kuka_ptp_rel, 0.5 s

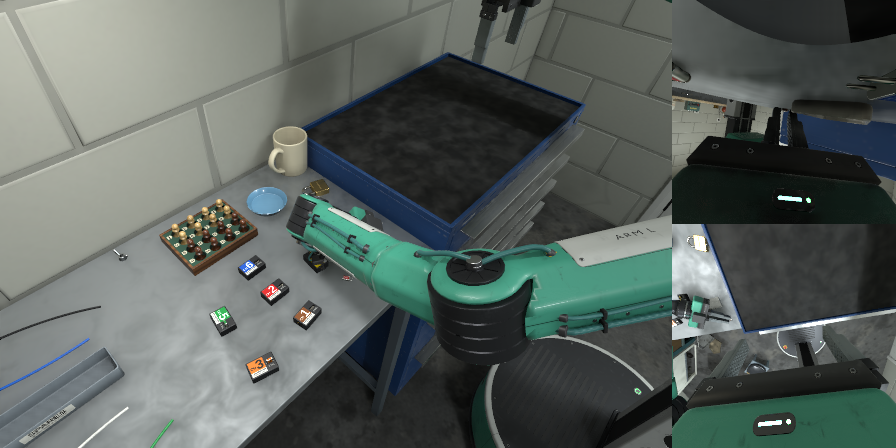R joints 101 1 -76 75 -83 106 -103, 568 108 1243, 0 0 -100, 0 -100 0, 110. L joints 69 53 -93 65 138 -99 55, 528 365 915, -57 -66 -50, 76 -65 0, 11. Torso joints 707. Camera 260 849 1545, 47 -51 -72, -72 -70 3

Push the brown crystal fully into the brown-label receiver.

R: PTP_REL {A1 0.03, A2 0.05, A3 0.03, A4 0.20, A5 0.03, A6 0.01, A7 0.16}
L: PTP_REL {A1 3.19, A2 2.21, A3 -0.47, A4 4.02, A5 -5.69, A6 0.91, A7 0.34}
L: GRIP(7.9)
